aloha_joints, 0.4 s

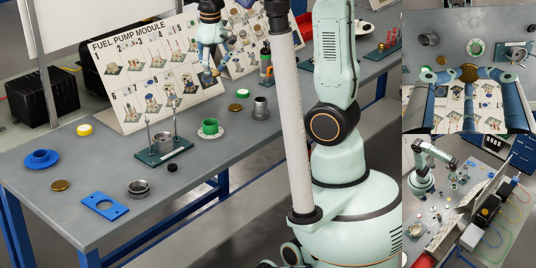R joints -16 -11 106 -3 73 -42, 336 86 203, 0 1 -100, 52 85 1, 32, tips 0 -24 145, 21 13 145, -21 11 145. Torso joints 144. Base. Camera -813 1135 910, 65 -56 -51, -67 -74 -5
[-0.275, -0.192, 1.852, -0.050, 1.283, -0.741, 0.23, 0.000, -0.024, 0.145, 0.021, 0.013, 0.145, -0.021, 0.011, 0.145, 0.144, 0.000, 0.000, 0.000]

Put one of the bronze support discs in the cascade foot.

[-0.271, -0.194, 1.852, -0.048, 1.283, -0.746, 0.12, 0.000, -0.003, 0.134, -0.006, -0.003, 0.127, 0.007, -0.004, 0.126, 0.144, 0.011, 0.063, 0.008]
